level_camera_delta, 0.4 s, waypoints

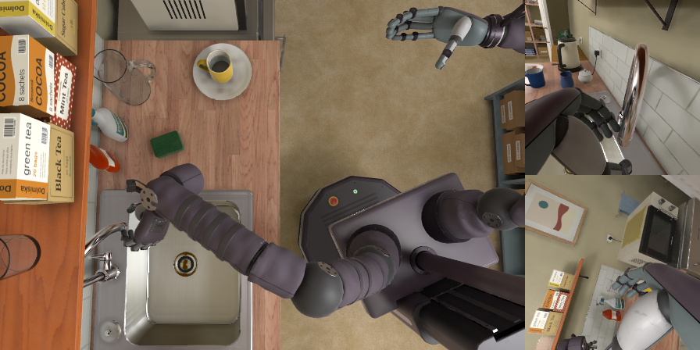R 311 696 334, -84 -12 -54, -54 34 77, 114, tips 15 -24 137, 21 109 141, 4 109 141, -13 110 136, -28 111 118. L -345 935 -30, -66 75 8, 13 0 99, 41, tips 15 -14 140, 22 -70 141, 4 -70 140, -13 -70 136, -28 -73 121. Camera 2048, 0 100 10, 100 0 0

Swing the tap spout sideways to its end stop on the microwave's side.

R501500500500500500500 L483500515500500501499t500500500i499504499m500500500r500499500l500500500
